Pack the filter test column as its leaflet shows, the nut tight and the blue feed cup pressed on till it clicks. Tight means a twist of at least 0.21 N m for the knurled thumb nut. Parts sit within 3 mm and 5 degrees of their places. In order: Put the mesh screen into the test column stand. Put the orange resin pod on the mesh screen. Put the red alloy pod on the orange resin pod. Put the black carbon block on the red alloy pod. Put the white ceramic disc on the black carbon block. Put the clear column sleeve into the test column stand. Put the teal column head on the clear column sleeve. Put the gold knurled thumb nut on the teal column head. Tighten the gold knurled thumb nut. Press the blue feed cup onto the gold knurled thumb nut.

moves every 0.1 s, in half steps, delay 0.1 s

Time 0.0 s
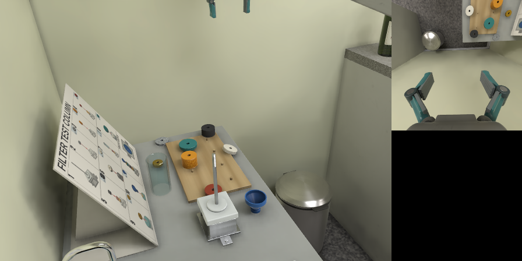C530 R524557513500600500404500471096e540507496

hold
R500504493500494500500
R499510481500484500500
R501516466500472500500
R505522453500462500500
R510526447500454500500
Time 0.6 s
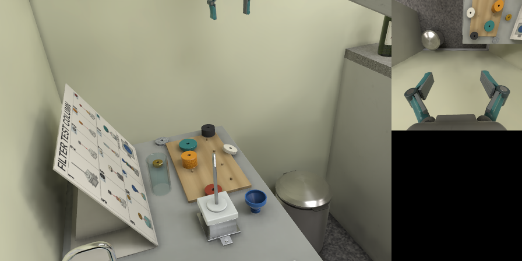C530 R524559510500600500407500463096e541509492

R515528447500452500500
R519528446500450500500
R520528448500452500500
R523528448500450500500
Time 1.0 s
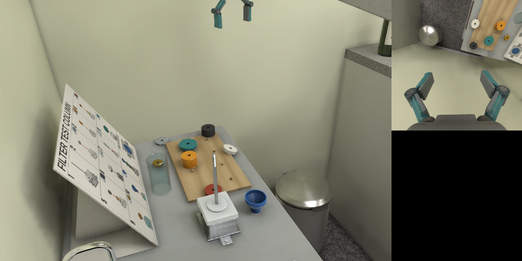C530 R526563501500600500420500439096e544514483

R523528448500452500500
R522528447500450500500
R519528446500452500500
R516528446500450500500
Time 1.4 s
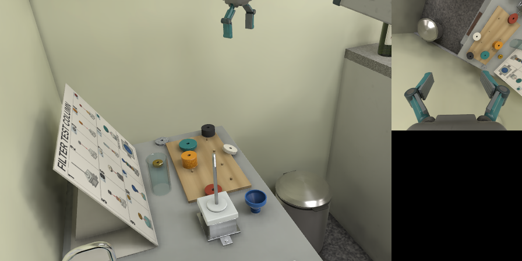C530 R530568493500600500440500420096e548518475

R514528445500452500500
R508528444500452500500
R501528444500452500500
R491526443499450498500
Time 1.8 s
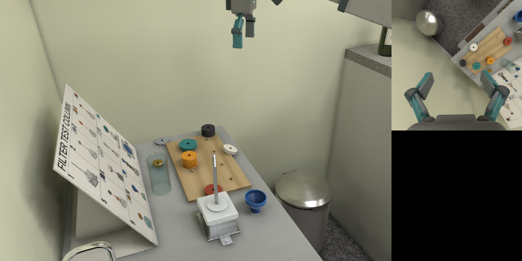C530 R532572484500600500464500407096e550522466

R480524446499450498500
R471520450500452500500
R462516454500452500500
R455512458500452500500
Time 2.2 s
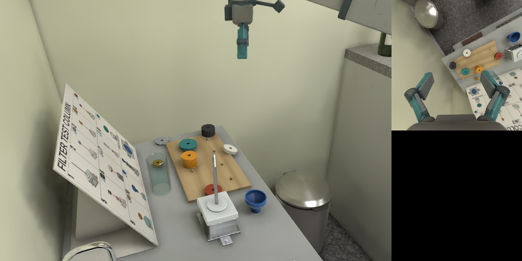C530 R529576476500600500490500400096e546525459

R449510464500450500500
R446506469498452501500
R444504475498452501500
R449502479498458501500
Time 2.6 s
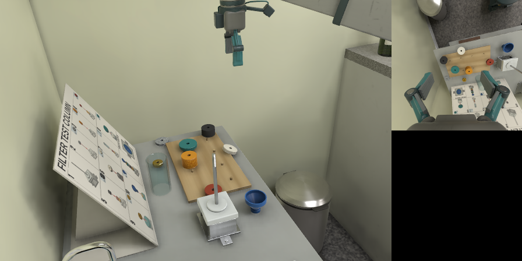C530 R521578470500600500518500402096e539526455

R458502485500466500500
R473502489500478500500
hold
hold
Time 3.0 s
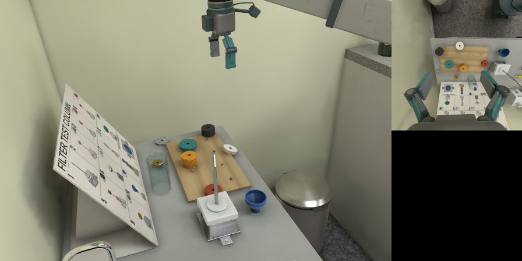C530 R514578467500600500535500406096e534526453

R497500499
hold
hold
R500500500
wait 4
R482506502501504504500
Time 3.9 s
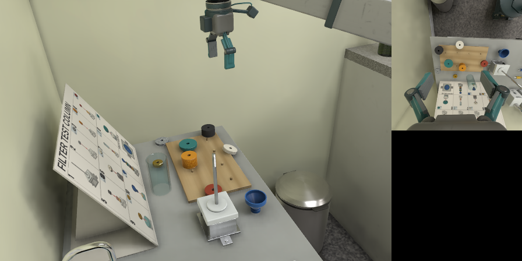C530 R514578467500600500536500407096e534526453

R462518504499510510494
R437544511499518520500
R421570519498526526489
R414592526498530530500
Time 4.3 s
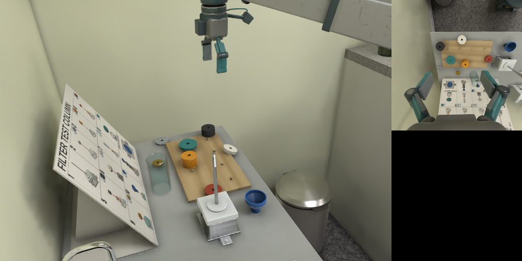C530 R506583469492600500529502404096e530531454

R410604531498532533485
R411610533499534534500
R414614534499534534486
R417614534499534534500
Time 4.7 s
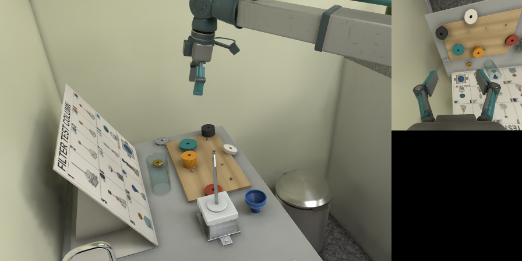C530 R492600474475597502510505401077e526548458

R417614534499534534496
R419614533498534537500
R419616533498534537495
R421616534499534534500
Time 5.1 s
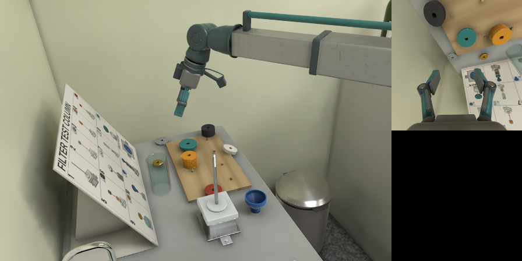C530 R478619479458590508490504401068e523567460

R425610531500532532500
R437592525499526527500
R452570518500520522500
R472540512500512514500
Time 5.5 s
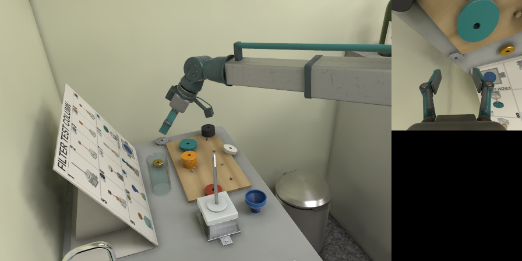C530 R468635484446583515475501403068e519585461

R486520504
hold
R500502500
hold
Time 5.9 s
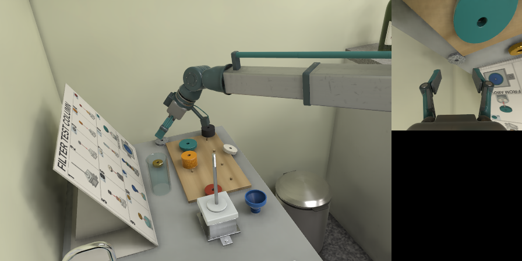C530 R466637485443581516472500404068e518588461

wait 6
R494516502
R488532503
R485542503
R485540503
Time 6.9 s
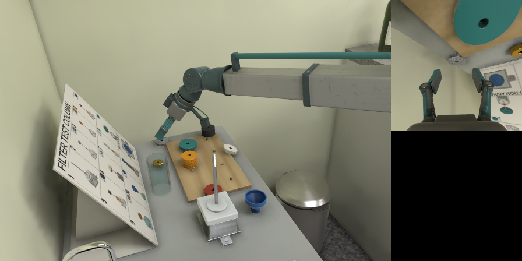C530 R465640485443581516472500404068e517591462

R489530502
R494522502
R497514502
hold
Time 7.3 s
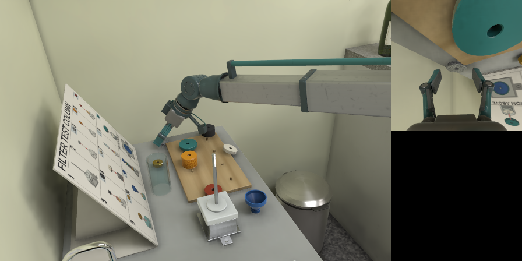C530 R463645485443581516472500404068e516595462

hold
R500500500500500500466
hold
hold
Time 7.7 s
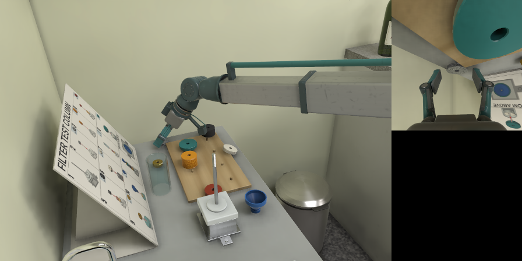C530 R463645485443581516472500404066e516595462

hold
hold
hold
hold
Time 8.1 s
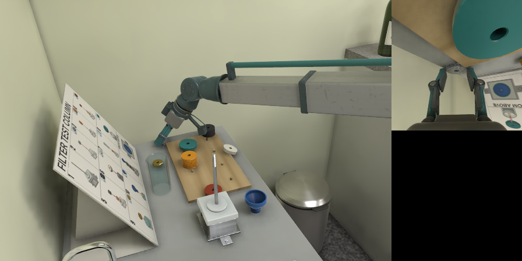C530 R463645485443581516472500404045e516595462

hold
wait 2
R501482494
R505460487
R515432468
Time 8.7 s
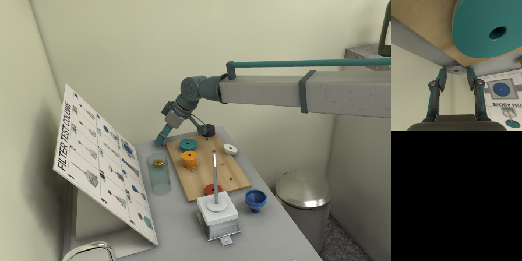C530 R463643485443581516472500404045e516593461

R525414447500496500500
R535406426500490500500
R542408409500484500500
R547412398500480500500
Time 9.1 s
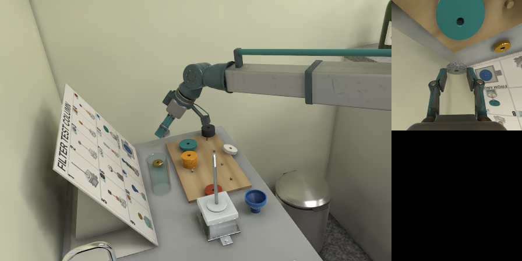C530 R468629475443581514476500403044e521581453

R550418392500478500500
R551420389500478500500
R551426386500478500500
R551428386500478500500
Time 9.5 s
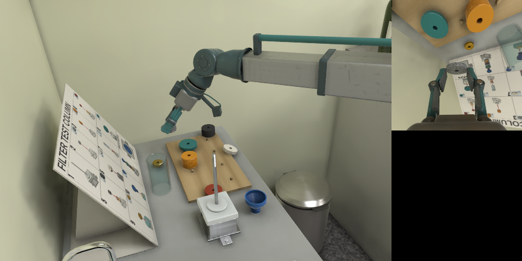C530 R476616457442581508488501401044e530569440

R554434384499478498500
R555436384497476499500
R555438381498476501500
R555440381498476501500
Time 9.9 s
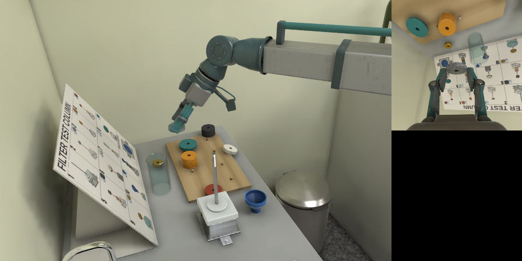C530 R484606438441581500500500400044e540560426

R556442378500478500500
R557446377500478500500
R557448377500478500500
R559452376500478500500
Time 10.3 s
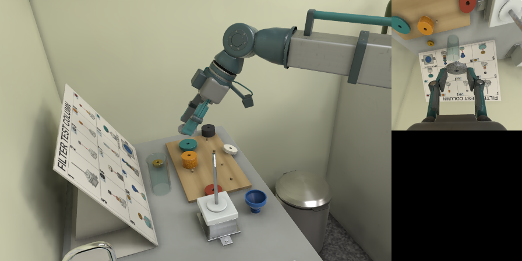C530 R493597419442581493512501401044e549553412

R557454377500478500500
R556464378499478498500
R552472388497480499500
R540490416497484499500
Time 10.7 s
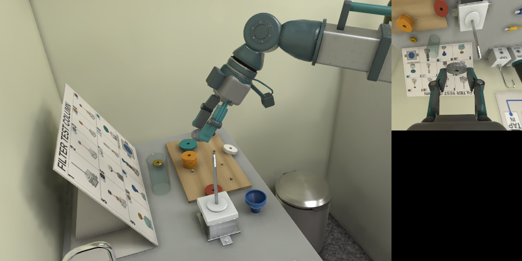C530 R502590399443581486524500403044e557547398

R525504444
R513510472
R505508489500498500500
hold
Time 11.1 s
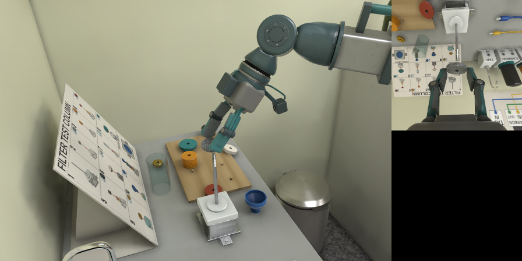C530 R505591392444581483528500404044e561548393

hold
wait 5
R499508498502500499500
R499516498502500496500
R499522498504500495500
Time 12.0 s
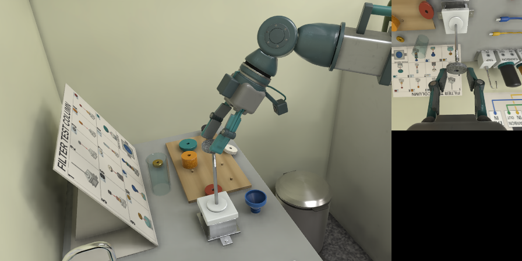C530 R505592392444581484528500404044e560549393

R500522500
R500522500
R500520500
R500514500
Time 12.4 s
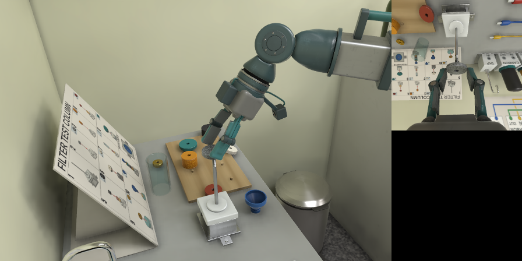C530 R505595392446583485528501404044e560551392

hold
hold
hold
R500526500
R500552500
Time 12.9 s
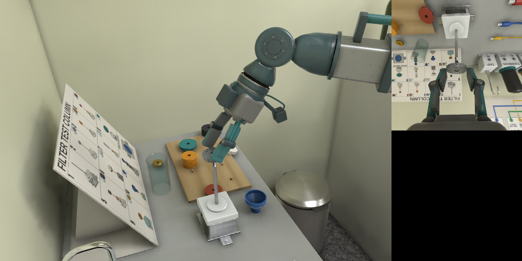C530 R505596392446583485528501404044e560552392

R500580500
R498592501
R500598500
R500600500
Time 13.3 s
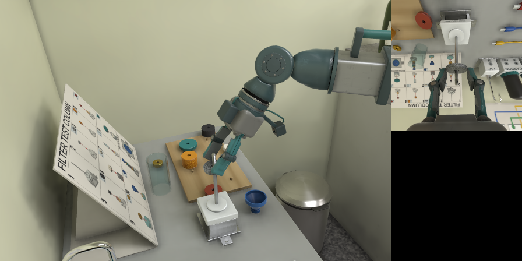C530 R505608392445582485528501404044e560563392

R500598500
R500594500
R500576500
R500556500
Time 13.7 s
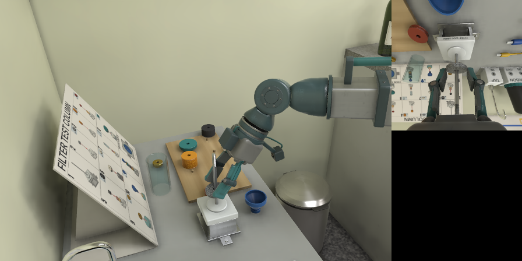C530 R505624392445582485528501404044e560576392

R500532500
R500514500500500500522
hold
hold
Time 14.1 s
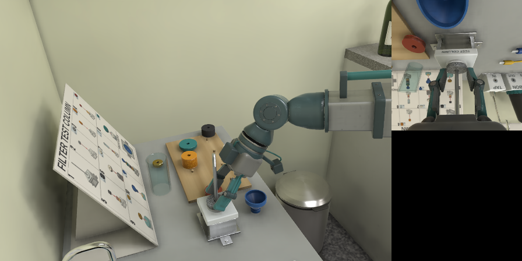C530 R505629392445582485528501404047e560579392

hold
R500500500
hold
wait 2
R518478512
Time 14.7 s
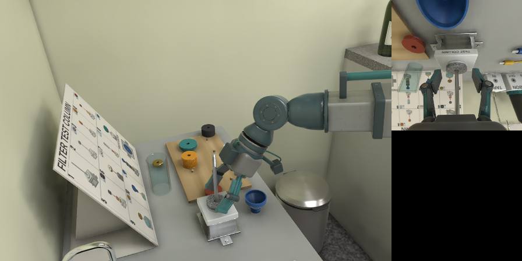C530 R505629392445582485528501404067e560579392

R535456527
R542440556
R533438581499500498500
R507454611
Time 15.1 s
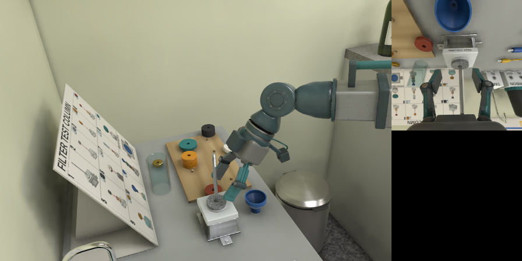C530 R511621399446583485528501404067e565573398

R481472629
R459494636501500497500
R444508636
R437520632
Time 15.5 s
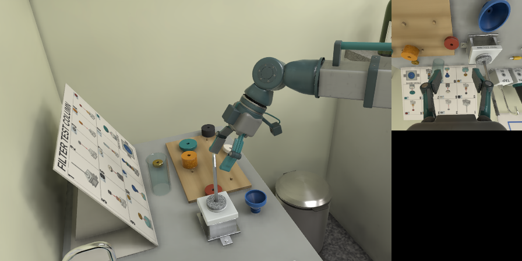C530 R506619419447583484528500404067e559570416

R433530629
R433538627
R436542620501500497500
R450542601
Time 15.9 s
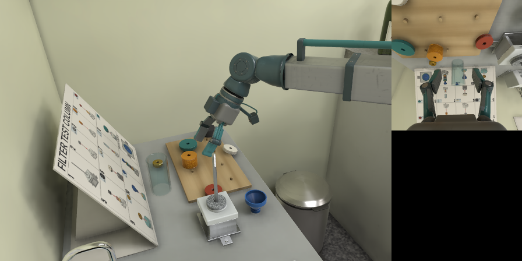C530 R496624440447583484529500404067e547575435

R465536577
R482522546
hold
hold
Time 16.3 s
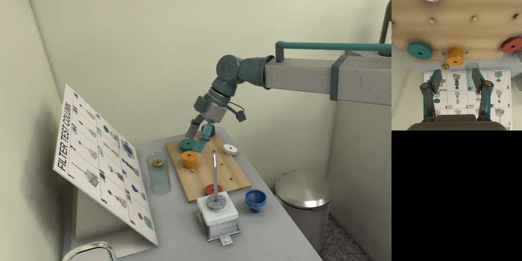C530 R492628450448584484529500404067e542578445

hold
hold
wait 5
R493520497
R488538496
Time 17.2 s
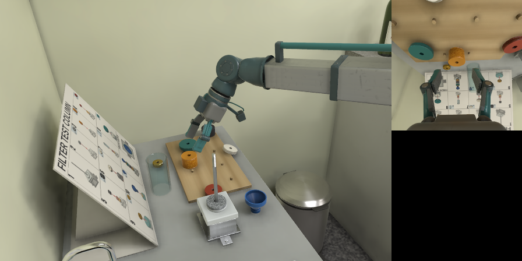C530 R492629450448584485528500404067e542579445

R482554495
R482554495
R485544496
R491532497
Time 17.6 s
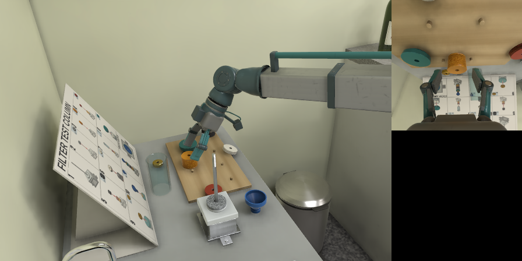C530 R489637449448584484529500404067e539586444

hold
hold
hold
R500500500500500500467
hold
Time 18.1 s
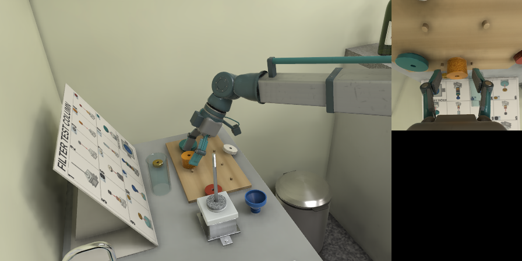C530 R488639449448584485528500404067e538588444

hold
hold
hold
hold
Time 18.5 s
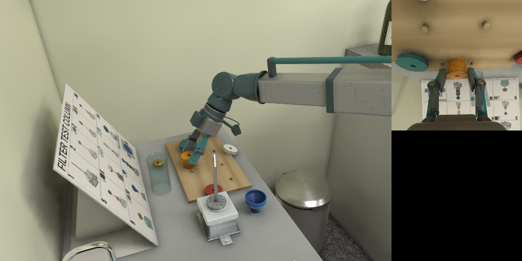C530 R488639449448584484528500404045e538588444

hold
hold
R501478494
R504452488
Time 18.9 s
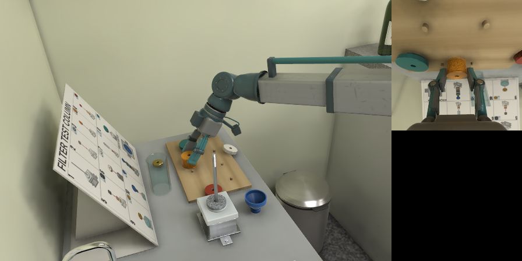C530 R488639449448584484528500404045e538587444

R508418473
R516398456
R521390438
R525390426
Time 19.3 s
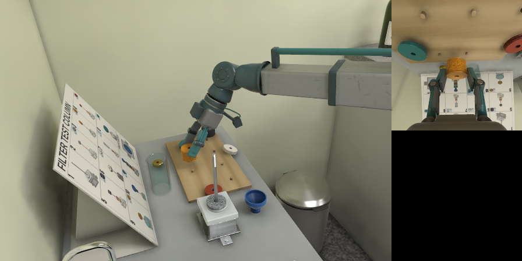C530 R490627444448584485528500404045e541575438

R527394414
R528400409
R532406404
R532410401
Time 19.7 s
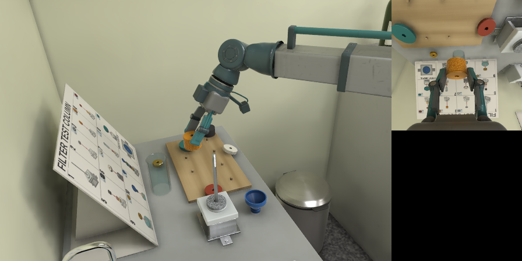C530 R494610431448584485528500404045e546561425

R535412397
R534416393
R535422390
R535428387
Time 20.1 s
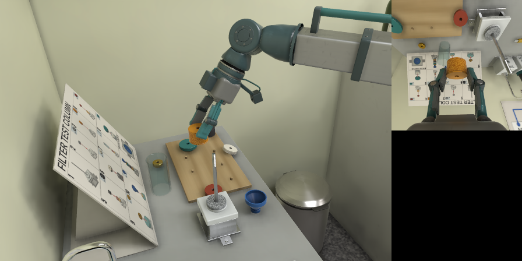C530 R499596414448584485528500404045e552549410

R536440389
R533456396
R526480420
R516500448
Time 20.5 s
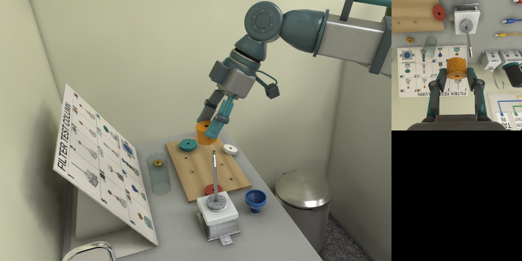C530 R505586397448584485528500404045e558543395

R508508476
R503508491
hold
hold
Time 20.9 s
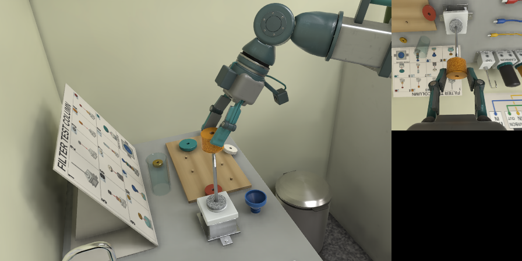C530 R506587392448584485528500404045e559544393

R500500500
hold
R500504500
R500512500
R500518500498500501500
R502522499
